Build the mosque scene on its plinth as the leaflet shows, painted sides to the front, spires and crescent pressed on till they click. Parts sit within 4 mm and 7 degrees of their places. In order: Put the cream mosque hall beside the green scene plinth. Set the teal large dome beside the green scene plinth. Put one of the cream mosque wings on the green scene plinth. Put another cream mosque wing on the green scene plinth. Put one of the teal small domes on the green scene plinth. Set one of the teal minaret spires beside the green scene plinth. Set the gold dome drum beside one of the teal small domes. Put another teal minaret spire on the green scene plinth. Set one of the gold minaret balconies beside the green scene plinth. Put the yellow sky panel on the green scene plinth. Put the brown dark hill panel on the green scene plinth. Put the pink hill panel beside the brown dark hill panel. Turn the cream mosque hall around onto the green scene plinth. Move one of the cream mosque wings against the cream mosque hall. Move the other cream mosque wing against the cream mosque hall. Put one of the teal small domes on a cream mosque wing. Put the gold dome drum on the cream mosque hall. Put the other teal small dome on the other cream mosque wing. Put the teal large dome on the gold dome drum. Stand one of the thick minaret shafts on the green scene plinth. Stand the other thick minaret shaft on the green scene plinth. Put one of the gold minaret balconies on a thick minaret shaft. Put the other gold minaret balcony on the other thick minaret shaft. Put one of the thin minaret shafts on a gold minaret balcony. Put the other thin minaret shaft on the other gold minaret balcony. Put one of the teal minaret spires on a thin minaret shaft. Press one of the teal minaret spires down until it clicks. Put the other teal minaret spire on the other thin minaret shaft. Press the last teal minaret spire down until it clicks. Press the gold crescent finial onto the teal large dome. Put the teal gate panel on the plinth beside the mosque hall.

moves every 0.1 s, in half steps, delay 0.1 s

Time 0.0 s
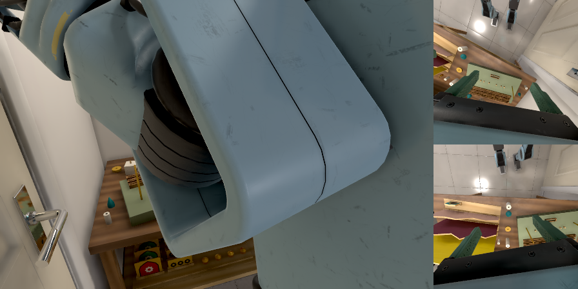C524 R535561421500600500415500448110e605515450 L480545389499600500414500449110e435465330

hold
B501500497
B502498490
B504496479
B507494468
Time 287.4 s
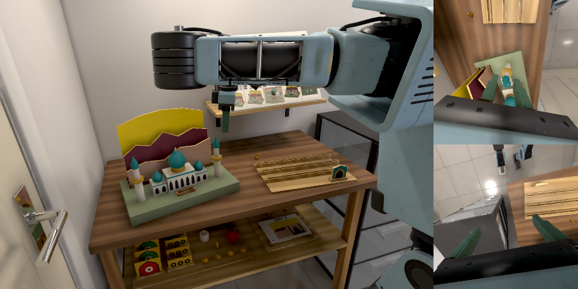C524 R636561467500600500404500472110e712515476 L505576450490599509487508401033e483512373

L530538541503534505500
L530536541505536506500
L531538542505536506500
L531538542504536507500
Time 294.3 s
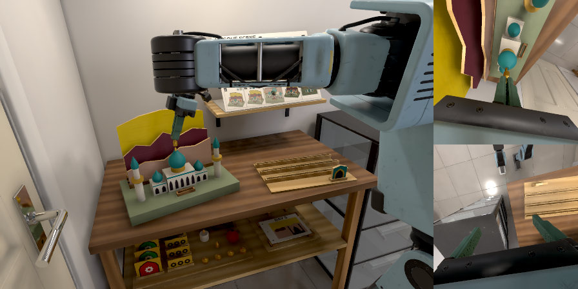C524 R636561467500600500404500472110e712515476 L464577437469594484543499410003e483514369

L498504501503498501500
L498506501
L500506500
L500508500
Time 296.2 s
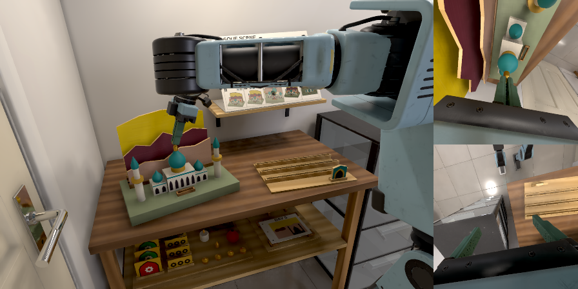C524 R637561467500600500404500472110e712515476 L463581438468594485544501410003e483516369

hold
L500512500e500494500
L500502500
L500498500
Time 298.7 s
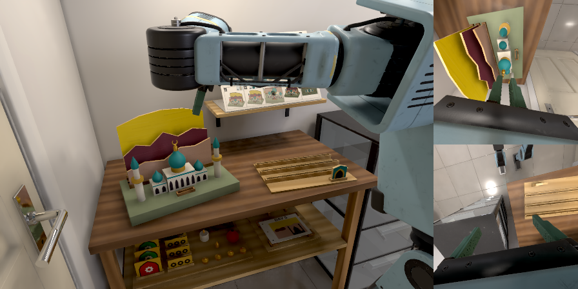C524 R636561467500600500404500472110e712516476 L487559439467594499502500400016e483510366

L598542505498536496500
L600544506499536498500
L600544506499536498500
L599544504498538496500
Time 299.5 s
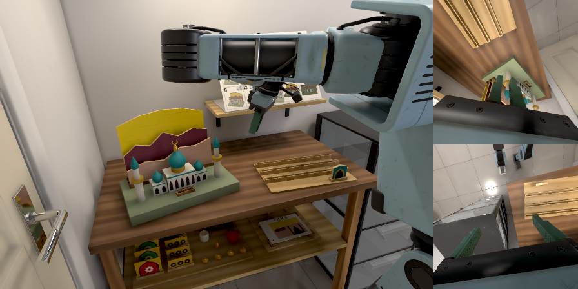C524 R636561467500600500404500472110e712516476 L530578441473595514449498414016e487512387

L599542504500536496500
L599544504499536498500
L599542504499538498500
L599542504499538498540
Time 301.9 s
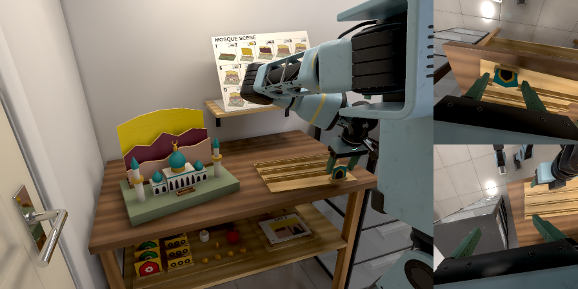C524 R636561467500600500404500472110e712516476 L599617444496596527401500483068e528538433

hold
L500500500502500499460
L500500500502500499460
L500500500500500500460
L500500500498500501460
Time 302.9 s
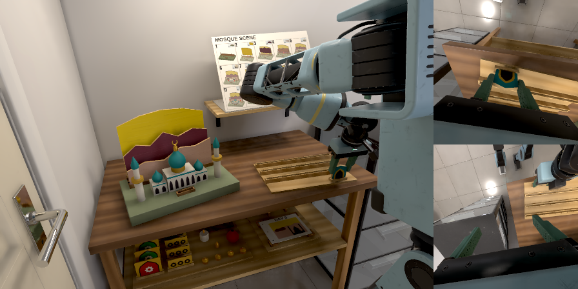C524 R636561467500600500404500472110e712516476 L599617444496596528401501483049e528538433

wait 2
L500478500
L494456497
L467454488500498500500
L434468478500494500500
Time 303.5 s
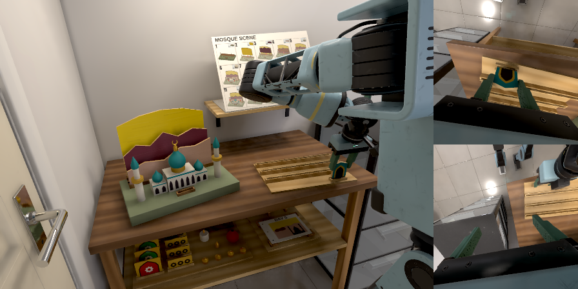C524 R636561467500600500404500472110e712516476 L598611443496596528401501483049e524534432

L407482479500492500500
L396490483498494501500
L393492486498494501500e410462423
L393492486500494500500e416462413
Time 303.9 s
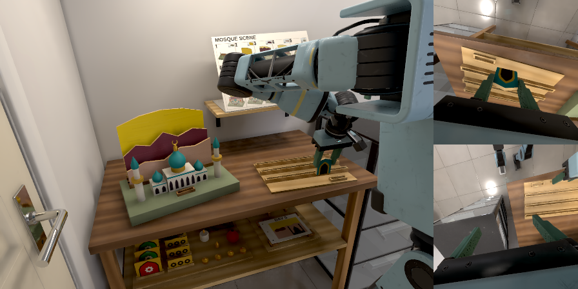C524 R636561467500600500404500472110e712516476 L577607439495596527402500479049e505527418

L393492486500492500500
L392494484498492501500
L393492486498494501500e437482380
L393492486500494500500e447492370
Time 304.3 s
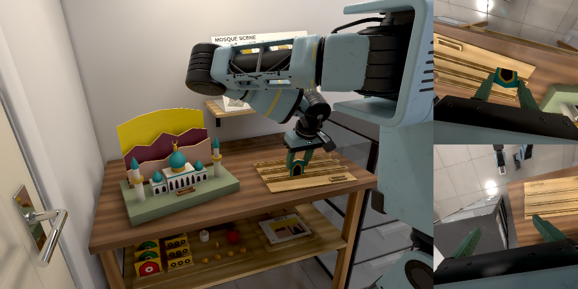C524 R636561467500600500404500472110e712516476 L554605436493596527404500474049e489521394

L391494485500492500500
L391494487500492500500
L393492486500494500500e486498383
L393492486499494503500
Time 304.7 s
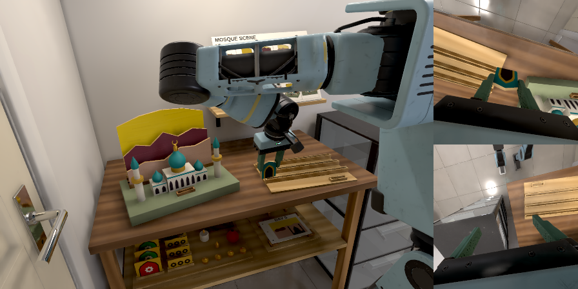C524 R636561467500600500404500472110e712516476 L533604433492596526405501469049e483520373

L391494485499494503500
L391492487500492500500
L391494487500492500500
L391494487500494500500
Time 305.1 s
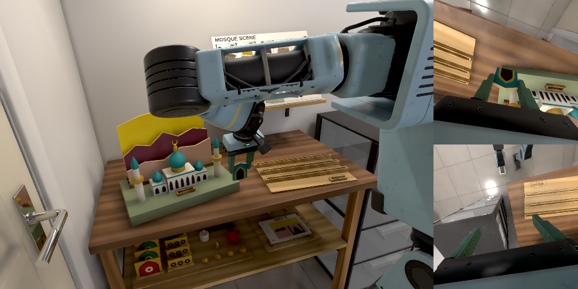C524 R636561467500600500404500472110e712516477 L507602430491596525407500464049e484519348

L391492487500494500500
L393492486499494503500
L397496484499494503500
L405500487500494500500
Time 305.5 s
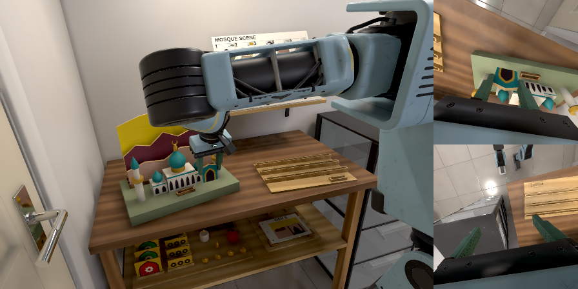C524 R636561467500600500404500472110e712516477 L486601427490596525408500460049e485519342

L427512491500494500500
L454522495
L481518499
L496506500
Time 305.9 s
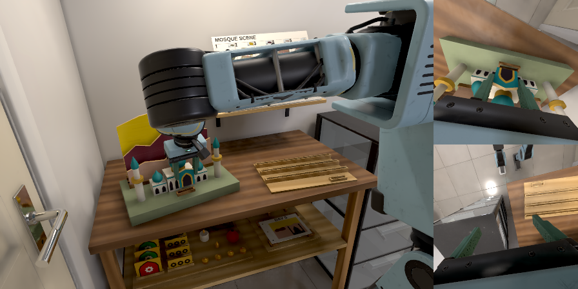C524 R636561467500600500404500472110e712516477 L470604425489596524410500457049e485519341

hold
hold
L500502500
L498506501
L498508501
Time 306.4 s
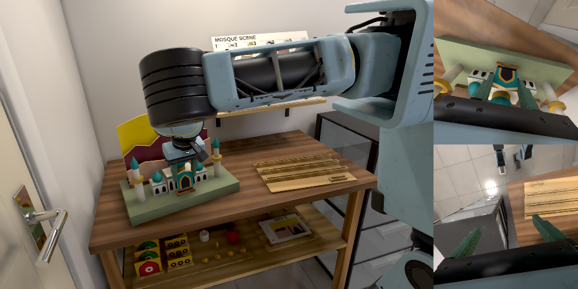C524 R636561467500600500404500472110e712516476 L469604425488596524410500457049e485519341

L498508501
L500508500
L500508500
L500510500
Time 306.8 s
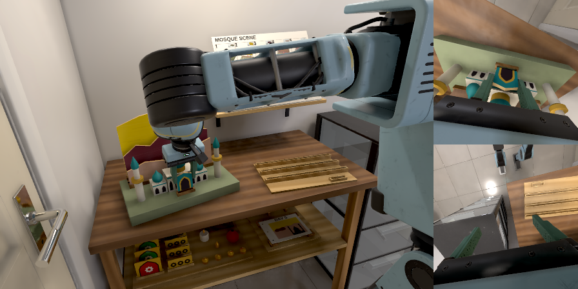C524 R636561467500600500404500472110e712516477 L469606425488596524410500457049e485519342

L500510500
L500510500
L500508500
L501510497
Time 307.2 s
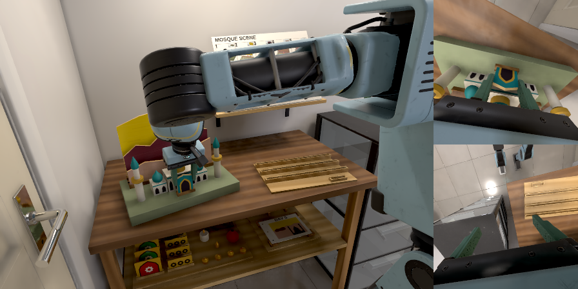C524 R636561467500600500404500472110e712516477 L469608425488596524410500457049e485520343

L501510497
hold
L499504498
hold
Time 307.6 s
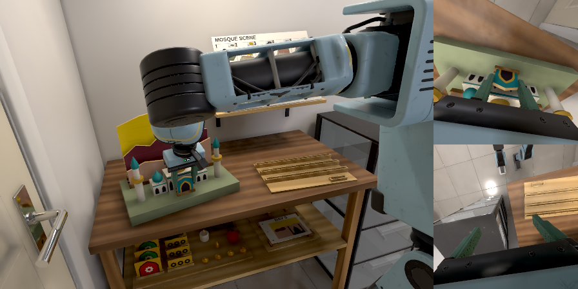C524 R636561467500600500404500472110e712516476 L469610425488596525410500457049e485520344

hold
L502502499498500501512
hold
hold
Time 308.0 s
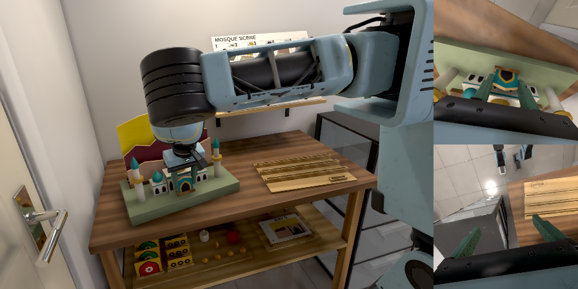C524 R636561467500600500404500472110e712516477 L469610425488596524410500457057e485520344

hold
L498484501
L498460501
L504434498496500497500
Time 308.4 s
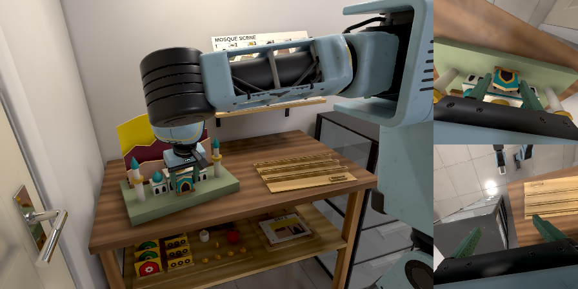C524 R636561467500600500404500472110e712516477 L469608425488596524410500457061e485519342

L511418492491500496500
L526416480486500494500
Re502500499 L544424468482500491500e508504476
L561444457479500491519e508508476
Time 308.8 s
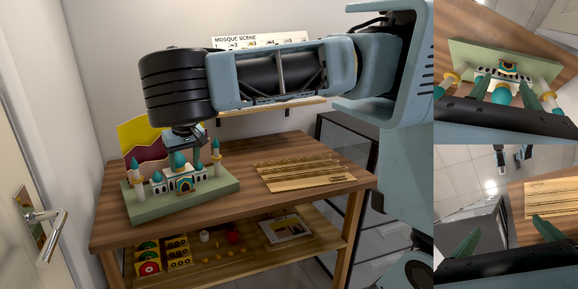C524 R636561467500600500404500472110e712516476 L473591422491598517410499457061e486519337

L572468448481500490500
L571486447482500491500
L562494454483500493500
L542498469488500495500
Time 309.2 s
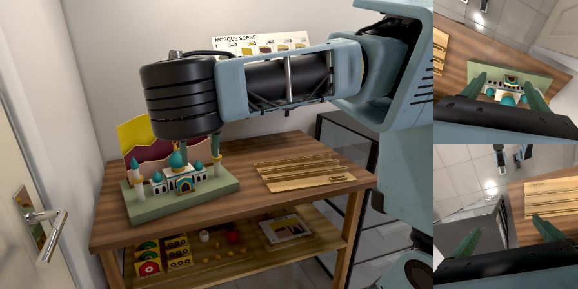C524 R636561467500600500404500472110e712516476 L487584411497600504410499457080e488520332

L519500485
hold
hold
hold
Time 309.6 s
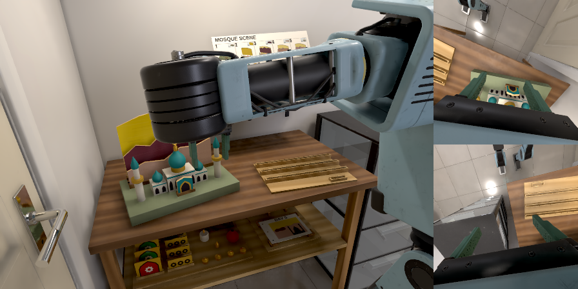C524 R636561467500600500404500472110e712516476 L491584408499600500410499457080e489520331

hold
hold
hold
hold
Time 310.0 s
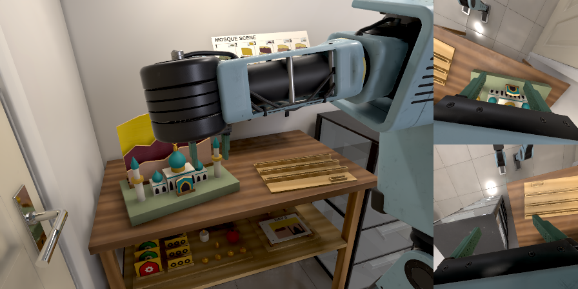C524 R636561467500600500404500472110e712516476 L491584409499600500410499457080e488520331

hold
hold
hold
hold
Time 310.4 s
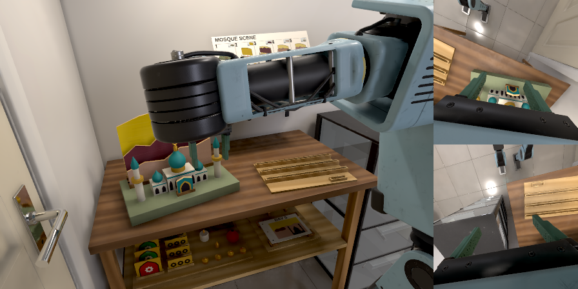C524 R636561467500600500404500472110e712516476 L491584409499600500410499457080e488520331

done
